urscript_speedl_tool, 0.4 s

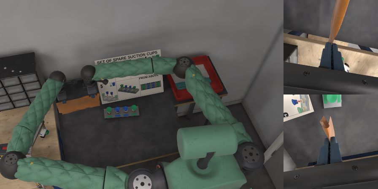R -230 1539 1042, 1 100 0, 26 0 -97, 2. L -390 1537 999, 0 100 0, 27 0 -96, 2. Base. Camera 2602, 3 82 57, 100 -4 0

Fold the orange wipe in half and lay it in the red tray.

speedl(in_tool([0.074, 0.029, -0.003, 0.00, 0.00, 0.00]), a=5) # right
rq_move(251) # right
speedl(in_tool([0.072, 0.030, -0.002, 0.00, 0.00, 0.00]), a=5) # left
rq_move(251) # left
set_base([0.000, 0.000, 0.000])
